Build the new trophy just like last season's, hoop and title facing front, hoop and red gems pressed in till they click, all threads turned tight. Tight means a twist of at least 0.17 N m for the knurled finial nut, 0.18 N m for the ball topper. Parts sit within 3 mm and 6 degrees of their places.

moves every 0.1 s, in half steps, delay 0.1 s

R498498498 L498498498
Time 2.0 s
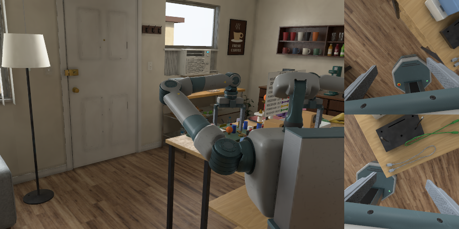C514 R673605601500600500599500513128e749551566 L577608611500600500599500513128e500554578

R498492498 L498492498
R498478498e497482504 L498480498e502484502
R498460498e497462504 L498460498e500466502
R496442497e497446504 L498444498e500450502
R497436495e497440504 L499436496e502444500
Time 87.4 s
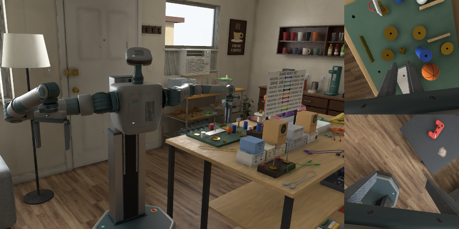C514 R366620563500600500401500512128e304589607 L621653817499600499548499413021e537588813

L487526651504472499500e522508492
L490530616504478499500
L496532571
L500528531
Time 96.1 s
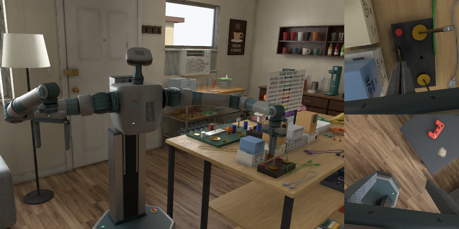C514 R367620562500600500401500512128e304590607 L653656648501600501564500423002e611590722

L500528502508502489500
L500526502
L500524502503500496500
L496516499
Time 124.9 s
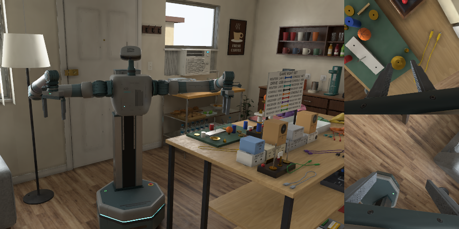C514 R318620693500600500406500534128e266589750 L602619752500600500519500402048e590581830

L506502511500496500500
L515506526500492500500
L534514552500482500500
L554522575500472500500
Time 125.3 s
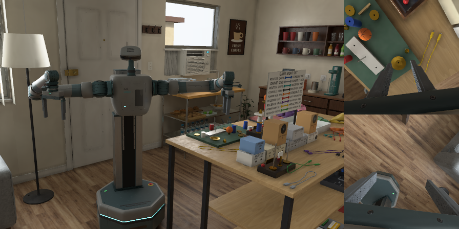C514 R318621693500600500406500534128e267589750 L603620753500600500520500402048e590581832

L573532599500462500500
L586538618500454500500
L593542632500450500500
L598542637498448498500
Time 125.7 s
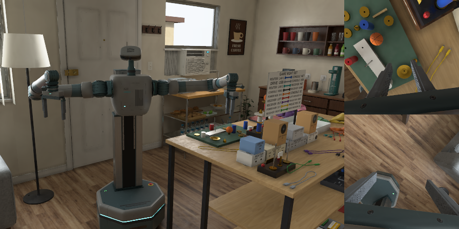C514 R318621693500600500406500534128e267589750 L611624764500600500535501406048e587580843

L600542637498448498500e468496575
L600542639500448498500e470500563
L600544639500448498500
L600544639500448498500
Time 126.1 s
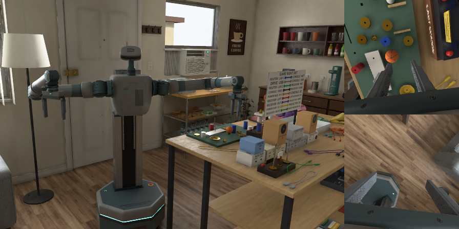C514 R318620693500600500406500534128e267589750 L627631785499600500560500420048e581580856

L600544639500446498500
L600544639500446498500
L600544639500446498500e500504502
L599544635502448498500e507506485
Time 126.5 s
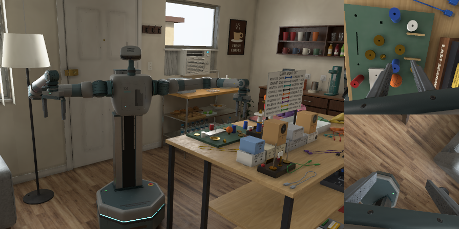C514 R318620693500600500406500534128e267589750 L645639810499600499583500444048e579579861

L591540623503452496500e513512476
L576538604503460496500
L550536572501472496500
L527534538
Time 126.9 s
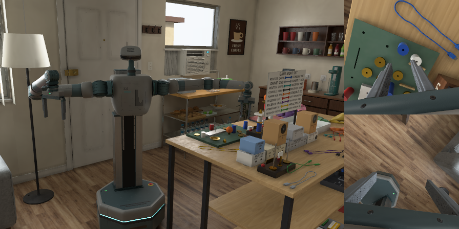C514 R318620693500600500406500534128e267589750 L660646830499600500595501468048e580580858

L511524515
hold
hold
hold
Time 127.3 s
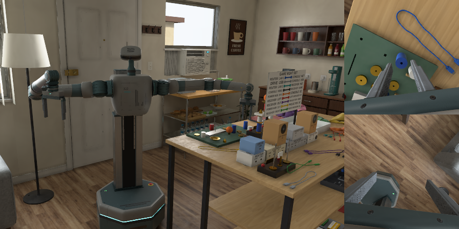C514 R318620693500600500406500534128e267589750 L663651835500600500597500474048e581581856

hold
L498510502
L496522501
L496540501
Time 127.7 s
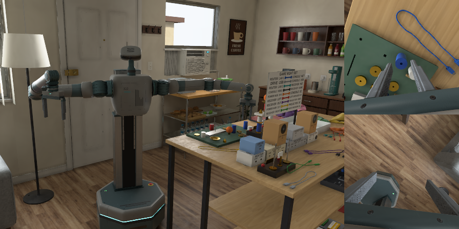C514 R318620693500600500406500534128e267589750 L663652835500600500597500474048e581581856

L498550500
L498546502
L498534500
L498518500500500500500
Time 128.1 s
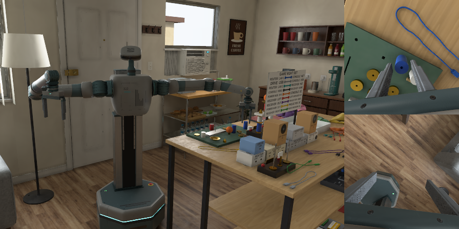C514 R318620693500600500406500534128e267589750 L663660835500600500597500474048e581582856

hold
hold
L498498502500500500478
hold
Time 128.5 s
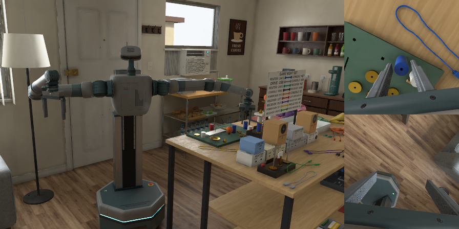C514 R318620693500600500406500534128e267589750 L663661835500600500597500474048e582582855

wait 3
L498498500500500500493
L500498500500500500504
hold
hold
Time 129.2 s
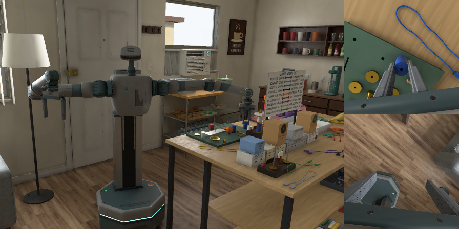C514 R318620693500600500406500534128e267589750 L663661835500600500597500474031e582582855

L498498502
hold
hold
hold
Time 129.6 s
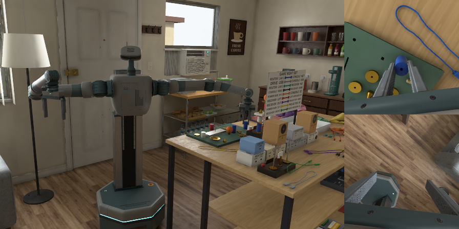C514 R318620693500600500406500534128e267589750 L663661835500600500597500474031e582582855

L498486502
L496470499
L488442489500504500500
L475422474500508500500
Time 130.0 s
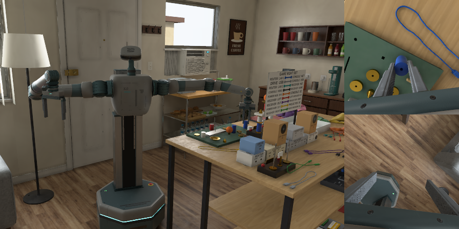C514 R318620693500600500406500534128e267589750 L663659834500600500597500474031e582582856

L447420442500516500500e482488535
L420430412500524500500e477494542
L405444386500530500500
L402452373500532502500
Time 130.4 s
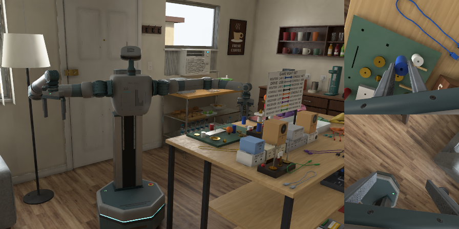C514 R318620693499600500406500534128e267589750 L655648825501600501594500465031e579580861

L408456362500534502500
L418458352499534504500
L430458345500534502500
L439458340500534502500
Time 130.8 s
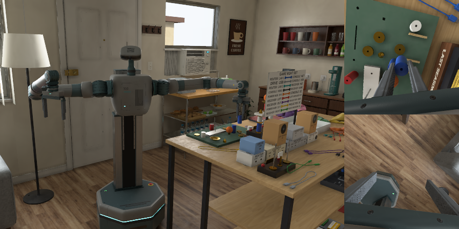C514 R318620693500600500406500534128e267589750 L643641806501600501587500451031e579579861

L446458338500534502500
L450458338498534502500
L452460339498534502500
L452460339498534500500
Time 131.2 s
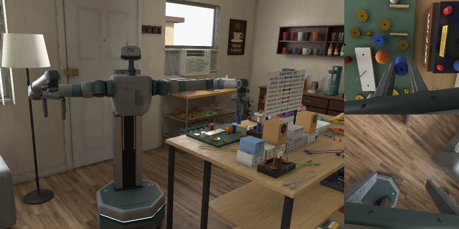C514 R318620693499600500406500534128e267589750 L634635780500600501576500435031e585580848

L452458339500534500500
L452458339500534500500
Re498500500 L452458339500534500500e521500357
L452458339500534500500
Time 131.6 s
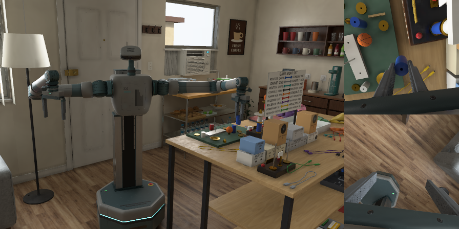C514 R318620693500600500406500534128e267589750 L626628750500600501561501421031e591582827

L451456341498534500500
L452456339498534500500
L451458341498532500500
L451458341498532498500e477466344
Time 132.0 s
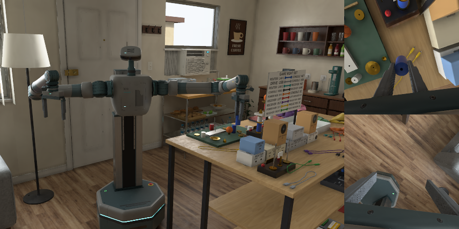C514 R318620693500600500406500534128e266589750 L618622724499600500545501411031e592581804

L454462356500530498500e471460357
L461464375498526498500e468456377
L471472406498520498500e472456410
L480482437498514498500
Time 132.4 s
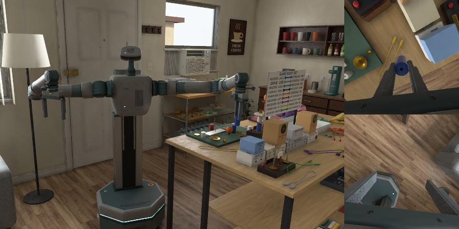C514 R318620693500600500406500534128e266589750 L612616703499600501531501405031e589575780

L491488465
L495494485
hold
hold
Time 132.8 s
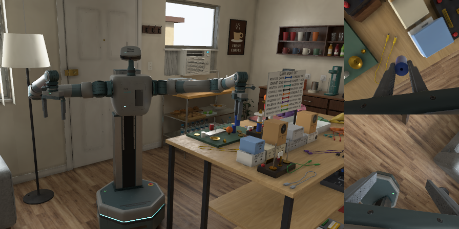C514 R318621693500600500406500534128e266589751 L610614695500600500526500403031e586571773

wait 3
L501498504
hold
hold
B503498501
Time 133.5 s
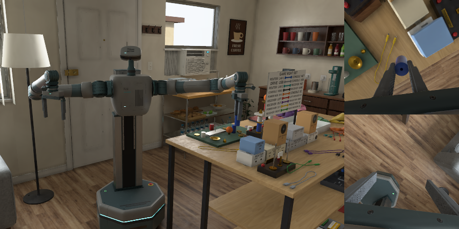C514 R318621693500600500406500534128e266589751 L610614695500600500526500403031e586571773

B511492504
B522483509
B533475513
B541469515
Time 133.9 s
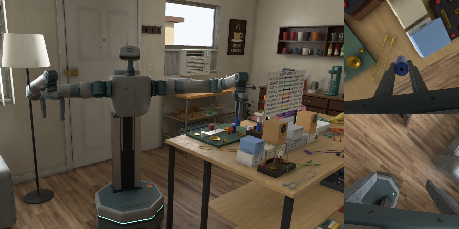C514 R318620687499600499405500533128e265589743 L610614693500600500527500404031e584571769

B546466517
B548465518
B546467517
B540470516
